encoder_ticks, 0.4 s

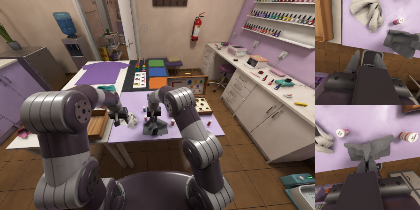R joints -23 39 10 84 0 48 22, 493 -10 915, 0 0 -100, 1 -100 0, 12. L joints 0 8 19 106 1 40 -1, 437 191 995, 13 -1 -99, 1 -100 1, 45. Torso joints 667. Base. Camera 24 -4 1545, 70 -4 -71, -6 -100 0
1792,2487,2158,2999,2048,2594,2298,12,2053,2135,2259,3257,2056,2502,2042,45,667,0,0,2048

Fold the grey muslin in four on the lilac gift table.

1791,2492,2153,3001,2048,2592,2299,7,2053,2132,2266,3255,2056,2500,2041,46,712,0,0,2048
